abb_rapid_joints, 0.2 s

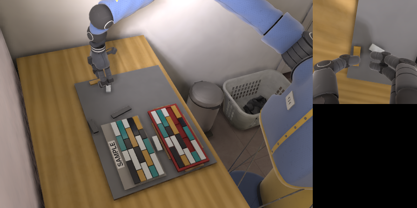R joints 113 35 -123 84 -73 21 15, 880 -321 46, -1 0 -100, -52 85 1, 23, tips 0 -23 159, 15 22 161, -15 22 160. Torso joints 595. Base. Camera 742 637 1033, -9 -64 -76, -100 3 9
MoveAbsJ [113.3,35.4,-123.4,84.3,-72.7,20.6,14.9], vmax, fine, tool0;
g_MoveTo 23.2;
Set_thumb [0.0,-23.5,158.9];
Set_index [15.2,22.2,160.6];
Set_middle [-15.2,22.2,160.4];
Set_torso [595.4];
Set_base [0.0,0.0,0.0];

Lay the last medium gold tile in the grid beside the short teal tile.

MoveAbsJ [112.2,35.2,-123.5,81.3,-72.5,20.2,15.5], vmax, fine, tool0;
g_MoveTo 23.5;
Set_thumb [0.0,-23.6,159.0];
Set_index [15.2,23.1,160.5];
Set_middle [-15.2,22.2,160.3];
